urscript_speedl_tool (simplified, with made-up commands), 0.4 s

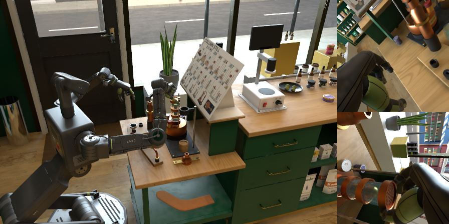R 34 811 1550, 65 74 15, -23 1 97, 34, tips 16 13 124, 16 80 126, 6 45 63, -10 43 56, -22 42 51. L -277 901 1726, 17 99 0, -99 17 0, 41, tips 15 -9 124, 15 -85 125, 7 -44 74, -10 -40 66, -22 -40 59. Base. Camera 1074, 0 50 86, 100 1 0

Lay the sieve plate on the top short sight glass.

right: speedl(in_tool([-0.008, 0.000, 0.010, 0.01, 0.10, -0.01]), a=5)
right: rq_move(203)
right: set_thumb([0.000, 0.000, 0.000])
right: set_index([0.000, 0.000, 0.000])
right: set_middle([0.000, 0.000, 0.000])
right: set_ring([0.000, 0.000, 0.000])
right: set_little([0.000, 0.000, 0.000])
left: speedl(in_tool([0.000, 0.000, 0.000, 0.00, 0.00, 0.00]), a=5)
left: rq_move(146)
left: set_thumb([0.000, 0.000, 0.000])
left: set_index([0.000, 0.000, 0.000])
left: set_middle([0.000, 0.000, 0.000])
left: set_ring([0.000, 0.000, 0.000])
left: set_little([0.000, 0.000, 0.000])
set_base([0.000, 0.000, 0.000])
